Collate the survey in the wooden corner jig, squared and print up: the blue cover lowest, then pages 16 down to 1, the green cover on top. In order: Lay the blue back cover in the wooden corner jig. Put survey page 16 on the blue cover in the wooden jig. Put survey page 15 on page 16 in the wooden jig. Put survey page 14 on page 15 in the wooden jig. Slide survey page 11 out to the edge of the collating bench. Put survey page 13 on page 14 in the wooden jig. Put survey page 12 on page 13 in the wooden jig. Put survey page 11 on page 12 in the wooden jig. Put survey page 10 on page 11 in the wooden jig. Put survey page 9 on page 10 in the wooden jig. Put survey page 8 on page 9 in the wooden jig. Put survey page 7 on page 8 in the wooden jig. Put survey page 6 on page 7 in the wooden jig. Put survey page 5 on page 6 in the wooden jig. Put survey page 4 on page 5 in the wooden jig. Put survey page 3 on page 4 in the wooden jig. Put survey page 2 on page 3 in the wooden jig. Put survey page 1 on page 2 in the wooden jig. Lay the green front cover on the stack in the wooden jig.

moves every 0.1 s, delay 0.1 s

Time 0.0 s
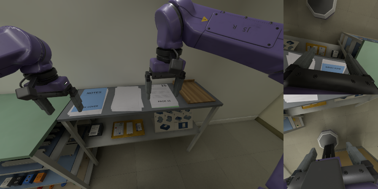C536 R522551318500600500599500514094e591520276 L431565312500600500401500485094e388532243

hold
R500498500 L500498500
R500493500e500493500 L500493500e500493500
R500485500e500485500 L500485500e500485500
R500477500e500477500 L500477500e500477500
R500470499e499472499 L500470499e501471500
R500466499e498470499 L500466499e502469499
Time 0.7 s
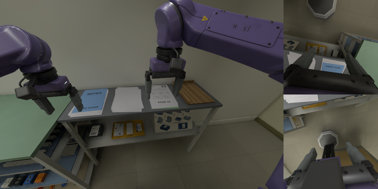C536 R522551318500600500599500514094e590520276 L431564312500600500401500485094e388532243

R500467500e499470499 L500467500e502469500
R500469500e499471500 L500469500e501470500
R500471500e500471500 L500471500e500471500
R500472500e500471500 L500472500e500471500
R500470500e500472501 L500470500e500471500
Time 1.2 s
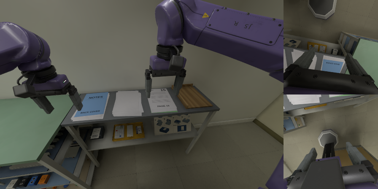C536 R522550318500600500599500514094e590520276 L431563312500600500401500485094e388532243

R500471500e500471500 L500471500e500471500
R500471500e500471500 L500471500e500471500
R501471500e500471500 L500471500e500471500
R500471500e500470500 L500471500e500471500
R500473500e501471500 L500473500e499472500
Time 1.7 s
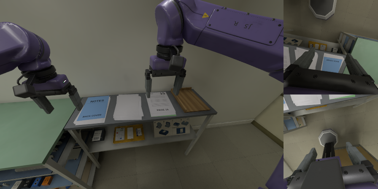C536 R522550318500600500599500514094e590520276 L431563312500600500401500485094e388532243

R500478500e503473501 L500478500e497475501
R500485500e503481501 L500485500e497482501
hold
hold
hold
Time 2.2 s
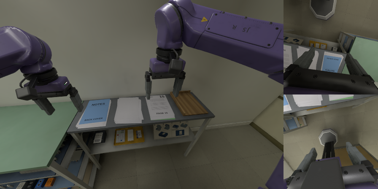C536 R522552318500600500599500514094e591520276 L431565312500600500401500485094e387533244

hold
hold
B500500504
B498500515
B497500530
B495500545
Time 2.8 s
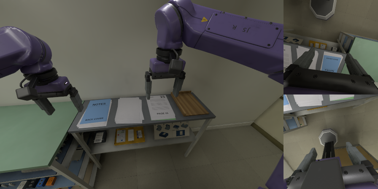C536 R522552318500600500599500514094e590520276 L431565312500600500401500485094e387533243

R497499498 L497499497 B494500556
B493500565
B493500571
L500500499 B493499574
B493499574
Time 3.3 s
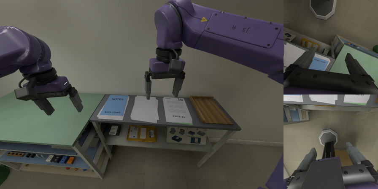C536 R521551318500600500599500514094e591520276 L430565312500600500401500485094e388533243

B493499569
B493500562
B494500552
B496500540
L502499501 B497500525
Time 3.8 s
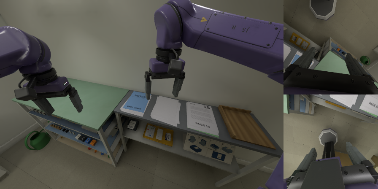C536 R521551318500600500599500514094e591520276 L430565312500600500401500485094e388533243

L502500502 B500500510
R503500501 L503500502 B507500501
B520500498
B534500497
B546500497
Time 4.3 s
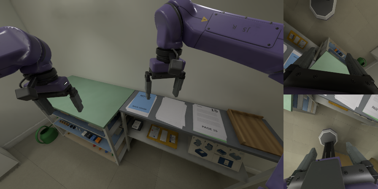C536 R522551318500600501599500514094e590520278 L431565312500600501401500486094e387533245

B555500496
B560500496
B562500496
B559500496
B553500496
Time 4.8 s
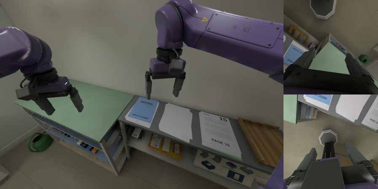C536 R522551318500600500599500514094e591520276 L431565312500600500401500485094e388532243

B544500497
B532500498
B517500499
B505500497
B498500487
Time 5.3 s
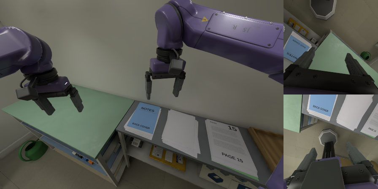C537 R522552317500600499599500514094e591520274 L431565312500600499401500485094e388532241

B494500472
B492500457
L502500503 B491500446
R502501502 B490500436
R502500500 L502499501 B489500429
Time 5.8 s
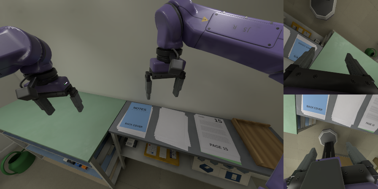C536 R522551318500600500599500514094e591520276 L431565312500600500401500485094e388532243

B489501426
B489501427
B489500431
B490500439
B492500449
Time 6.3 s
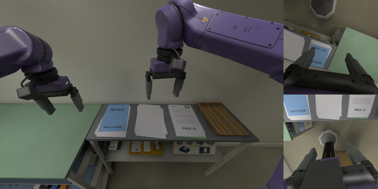C536 R522551318500600500599500514094e590520276 L431565312500600500401500486094e388532244

B494500461
L499501499 B496500476
R498500500 L498501499 B498500490
hold
R497500500
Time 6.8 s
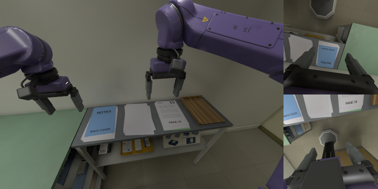C536 R522551318500600500599500514094e590520276 L431565312500600500401500485094e387532244

hold
hold
hold
hold
L502501500500500499500
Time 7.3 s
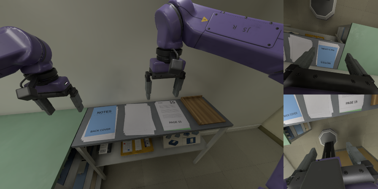C536 R522551318500600500599500514094e590520276 L431565312500600500401500485094e388532243

L506503500499500496500
L514505499498501491500
L523507498497501486500
L532508497496501480500
L540508497494500474500
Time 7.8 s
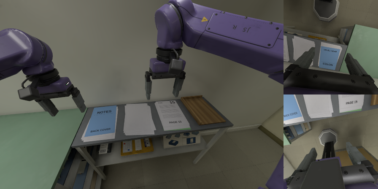C536 R522551318500600500599500514094e591520276 L434566312507600499401507486094e387534244

L547505498494500469500
L553501499493498464500
L557494502493496459500
L558485505492494455500
L555475511492490451500
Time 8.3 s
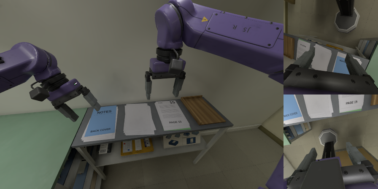C536 R522551318500600500599500514094e591520276 L452568311546589491412544483094e384540247

L548467519492486449500
L538460529492481448500
L524456541491476448500
L508455552490470449500
L489460563488465451500
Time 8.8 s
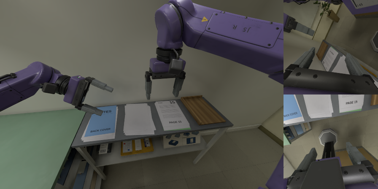C536 R522551318500600500599500514094e591520276 L471556318591541497461585464094e379550249

L470470572485460454500
L452486578482456459500
L436505580478454464500e488535490
L423526577474452469500
L414547570470452475500
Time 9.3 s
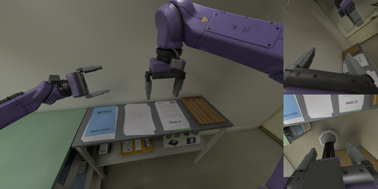C536 R522551318500600500599500514094e591520276 L461545345590488543535577447094e374561247

L409567558466453480500
L409584542463456485500
L413597525460459488500e492524480
L419604508458463491500e494521480
L429608492457468494500e494518482
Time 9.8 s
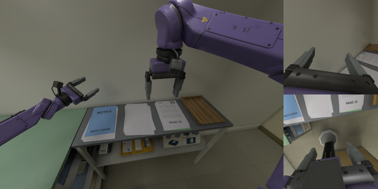C536 R522551318500600500599500514094e591520276 L428569367546499589582539458094e371572240

L439607478456473495500e496513481
L450601466457478496500e498510482
L460592457459482496500e498508483
L469582452462486497500e499506485
L477571451466488497500e499505486
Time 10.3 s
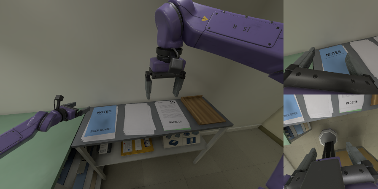C536 R522551318500600500599500514094e590520276 L405608360514547587596514477094e369577233

L484559453470491497500e499503489
L489547458475493497500e500503491
L493536465479495497500e500503493
L495525473485497498500
L497516482490498498500
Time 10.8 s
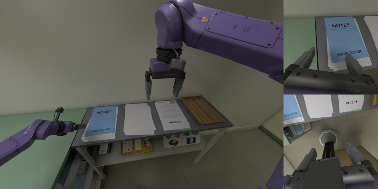C536 R522551318500600500599500514094e591520276 L398631343507576564599503486094e369579228

hold
hold
hold
L500500499499500500500
hold
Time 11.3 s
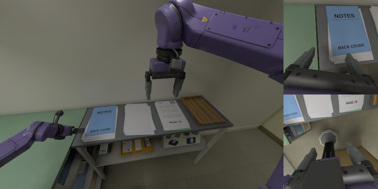C536 R522551318500600500599500514094e591520276 L397635339507582557599500487094e369579227

hold
L500500500
R500501501500501500500
R499504502501504499500
R498508505501507497500
R496513508502512495500e493502508
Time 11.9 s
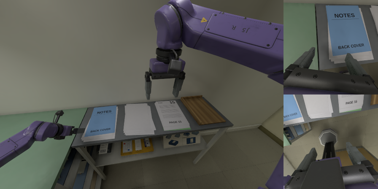C536 R522552318500600500599500512094e590520276 L397635339507582557599500487094e369579228

R494518511503516494500e490504512
R492524514505520493500e488505515
R491529516506524492500e486507517
R489533518508528492500e483508519
R487537519510531492500e481510522
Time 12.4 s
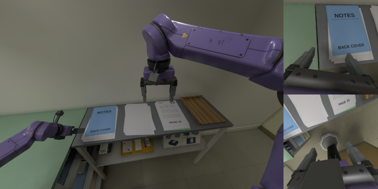C536 R519560323510599504599491488094e587522281 L397635339507582557599500487094e369579228

R485541519512533492500e478512523
R483545519515535493500e477515525
R481548518517536494500e475518526
R478550517519536496500e474520526
R475551514521536499500e472523526
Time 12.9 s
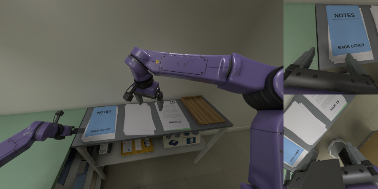C536 R513577330524596513581487443094e578526290 L397635339507582557599500487094e369579228

R472552511522535502500e472526526
R469553508524535504500e472528525
R467553504524533507500e471530524
R464557502527529509500e468534523
R459562500530521510500e464540522
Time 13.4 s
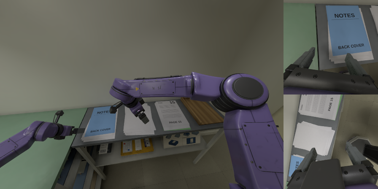C536 R502597334532591528546511412094e567536300 L397636339507582557599500487094e369579227

R454563497533510510500e461545520
R449559491534500511500e460546516
R445552484532493514500e461546512
R442543475528490518500e464544508
R442535467523488521500e466542504
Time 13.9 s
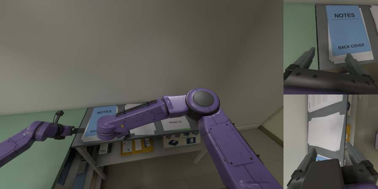C536 R484620332524576561532553421094e552552307 L397636338507582557599500487094e369579227

R444527462519488523500e472539502
R448521459514488524500e474535499
R453515459511488523500e478531498
R460509462507490521500e482525497
R469506467505491517500e486520497
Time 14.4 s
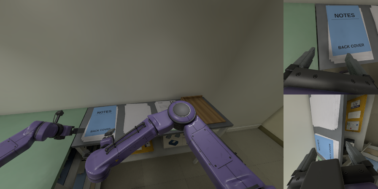C536 R463630318493562578523577440094e540567308 L397635339507582557599500487094e369579228

R478503475503494513500e489515497
R486502484502496509500
hold
hold
hold
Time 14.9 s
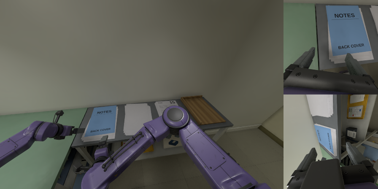C536 R456631310479557579515582445094e536572307 L397635339507582557599500487094e369579228

hold
R499510507 L501504501500500500481
R498520514 L501508502500500500462
R497529520 L501511503
R496533523 L500512504500500501476
R496535524 L500513504
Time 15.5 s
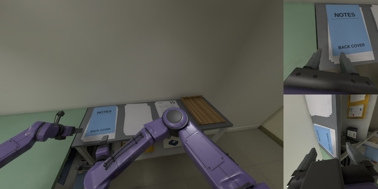C536 R455635313479557579515582445094e536576307 L397637339508582557599500487056e369580228

R496535523 L500512504500500500483
R496535523 L501512503500500500500
R496534524500499500500 L501512504500500500489
R495533525 L501513503
R495532526 L501513503500500500492
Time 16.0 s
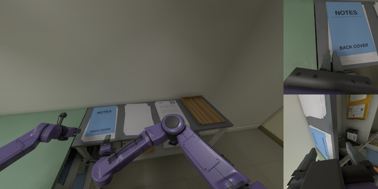C536 R453649323479557579515582445094e537585307 L397642341507582557599500487008e369581231

R494530528 L501513503
R494527530e504523496 L501513504
R493521533e503520496 L501513504
R492515535e502517496 L501512504
R493508532 L501510503
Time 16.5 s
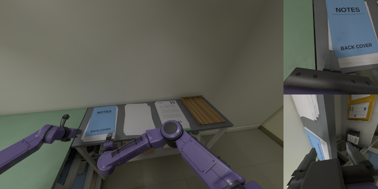C536 R451660334479557579515582445094e537594305 L398647342507582557599500487000e369582233

R494504525 L501508502
hold
R498500507
hold
hold
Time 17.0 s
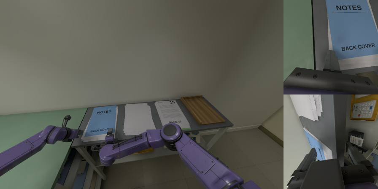C536 R449662343479557579515582445094e537597304 L398650343507582557599500487000e370583234

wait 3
R500501500
R500502500
R500503500
R500503500
R500504500
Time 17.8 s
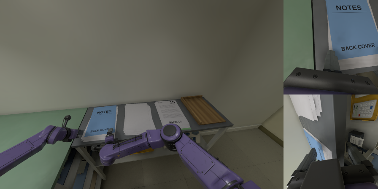C536 R448663343479557579515582445094e537597304 L398650343507582557599500487000e370583234

R500504501
R500504501
R500504501
R500504500
R500504500
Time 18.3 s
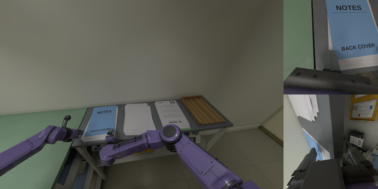C536 R448664343478557579515582445094e537598304 L398650343507582557599500487000e370583234

R500504500
R500504500
R500504500
R500504500
R501504500
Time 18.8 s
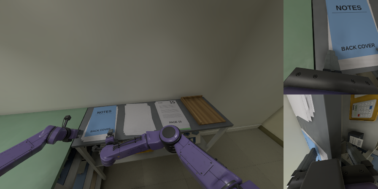C536 R448666344478557579515582445094e536599303 L398650343507582557599500487000e370583234

R501504500
R501505500
R500506501
R500500500
R501500500
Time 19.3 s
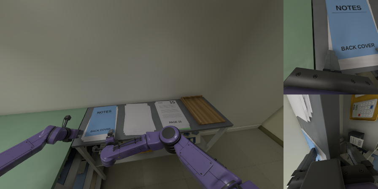C536 R448667344478556580515583446094e536600303 L398650343507582557599500487000e370583235

hold
hold
hold
hold
L500507501
L499514502
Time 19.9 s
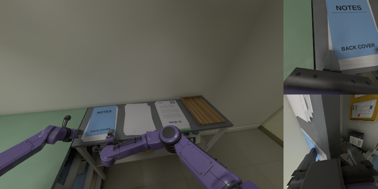C536 R448666344478557579515582445094e536600303 L398650343507582557599500487000e370583234

R501502501 L499520502
R501504501 L499520502
L500515501
R502503501
R511502503
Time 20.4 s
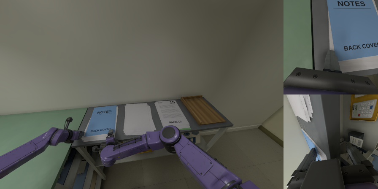C536 R448667344478556580515583446094e536600303 L397655344507582557599500487000e370584236

R521502505
R531502508
R534502508
R526502507
R513501504 L500506500
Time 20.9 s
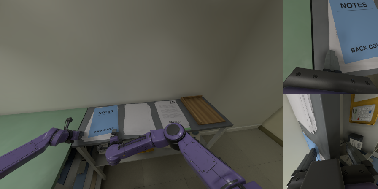C536 R456667345478557579515582445094e543598307 L397655344507581558599500487000e370584236

R503497502 L500498500
R498494501 L500490503
R490493500 L501487517
R481495499 L502487534
R473497498 L503491547
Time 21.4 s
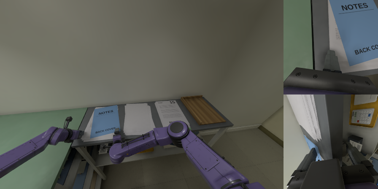C536 R459666346478557579515582445094e546597307 L398654345507582557599500487000e370584236

R469499498 L502495554
R467500498 L502499556
R467499497 L502501555
R468499496 L503501546
R470499497e474509483 L502501535
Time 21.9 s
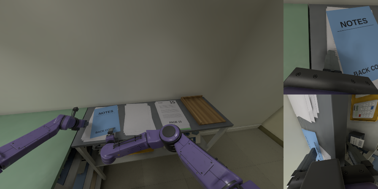C536 R447665345479557579515582445094e535598303 L398652364508582556599500487000e377586254

R478501497 L501503521e512508518
R486503498 L500506511
R494506499 L500512504
R498508500 L500515501
L500512501
